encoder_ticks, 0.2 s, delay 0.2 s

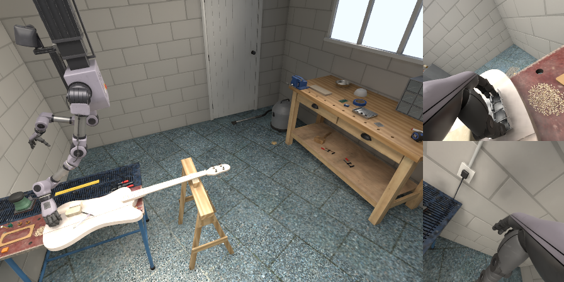R joints 5 -5 110 160 79 -166, 504 -176 1038, 0 -8 -100, 94 -33 3, 96, tips 15 -12 123, 26 105 124, 5 106 125, -16 106 122, -40 102 103. L joints 17 3 42 -38 -66 110, 444 402 815, -1 0 -100, 5 -100 0, 62, tips 13 -10 124, 24 -84 126, 5 -89 126, -14 -79 122, -35 -80 109. Torso joints 658. Base. Camera -212 1598 1953, -29 -76 -59, -91 40 -7
2103,1991,3301,3869,2942,158,96,15,-12,123,26,105,124,5,106,125,-16,106,122,-40,102,103,2238,2077,2527,1611,1293,3302,62,13,-10,124,24,-84,126,5,-89,126,-14,-79,122,-35,-80,109,658,0,0,2048

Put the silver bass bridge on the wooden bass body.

2103,1992,3301,3870,2943,158,96,15,-12,123,26,105,124,5,106,125,-16,106,122,-40,102,103,2253,2077,2480,1601,1319,3324,47,17,-46,117,22,-62,123,5,-77,124,-14,-79,122,-35,-80,109,658,0,0,2048
